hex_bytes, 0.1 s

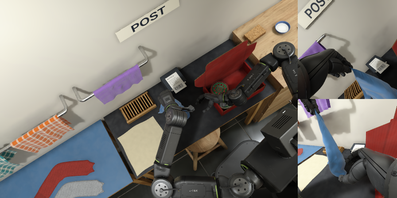R 12 1345 443, -63 64 -44, -57 0 82, 41, tips 13 13 104, 17 66 105, 4 66 105, -11 67 102, -23 68 92. L -139 1184 449, -13 94 32, 36 34 -87, 0, tips 11 -39 105, 19 -43 106, 2 -41 106, -11 -38 102, -24 -40 92. Base. Camera 1502, -18 92 35, 98 19 0

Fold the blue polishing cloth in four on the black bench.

8008008008008008007F680080080080080080080080080080080080080080080080C7AE89B800800800FFF800800800800800800800800800800800800800800800800800800
